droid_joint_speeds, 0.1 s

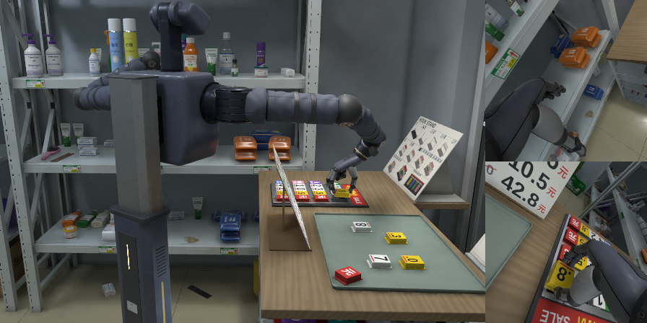R joints 87 53 -116 60 138 -83 -124, 502 -394 64, 0 1 -100, -46 89 1, 42, tips 14 19 124, 24 76 125, 6 76 125, -10 43 56, -22 42 51. L joints 25 81 8 139 81 -94 47, 385 325 328, 0 0 -100, -100 0 0, 96, tips 15 12 123, 21 -106 124, 4 -106 125, -12 -107 122, -28 -104 102. Torso joints 729. Base. Camera -928 -967 571, 79 56 -26, 58 -81 0

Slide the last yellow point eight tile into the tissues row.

[-0.14, -0.35, 0.05, -0.42, -0.02, -0.26, -0.30, 0.72, 0.000, 0.000, 0.000, 0.000, 0.000, 0.000, 0.000, 0.000, 0.000, 0.000, 0.000, 0.000, 0.000, 0.000, 0.000, 0.01, 0.01, -0.03, -0.01, -0.01, 0.02, -0.01, 0.00, 0.000, 0.000, 0.000, 0.000, 0.000, 0.000, 0.000, 0.000, 0.000, 0.000, 0.000, 0.000, 0.000, 0.000, 0.000, 0.000, 0.000, 0.000, 0.00]
